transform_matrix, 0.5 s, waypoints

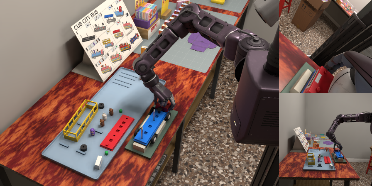R 326 -305 68, 0 0 -100, -93 36 0, 51, tips 12 6 105, 20 70 105, 5 70 105, -8 36 47, -18 35 43. Base. Camera 332 675 987, 7 -75 -66, -100 -10 0
matrix: -0.362 -0.932 -0.003 0.326 -0.932 0.362 0.000 -0.305 0.001 0.003 -1.000 0.068; gripper: 0.051; thumb: 0.012 0.006 0.105; index: 0.020 0.070 0.105; middle: 0.005 0.070 0.105; ring: -0.008 0.036 0.047; little: -0.018 0.035 0.043
base: 0.000 0.000 0.000

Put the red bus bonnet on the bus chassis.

matrix: -0.362 -0.932 -0.002 0.327 -0.932 0.362 0.000 -0.304 0.001 0.002 -1.000 0.066; gripper: 0.056; thumb: 0.013 0.003 0.105; index: 0.020 0.073 0.105; middle: 0.005 0.073 0.105; ring: -0.009 0.036 0.047; little: -0.017 0.034 0.043
